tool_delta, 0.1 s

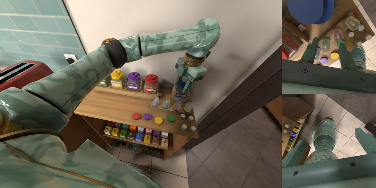R 404 139 -38, 1 100 0, 55 -1 -83, 110. L 192 306 325, 0 100 0, 36 0 -93, 45. Base. Head 27 48. Camera 463, 0 74 67, 100 0 0

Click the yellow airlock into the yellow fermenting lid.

R500500500 L522537523500500485500 B500500500 E500500
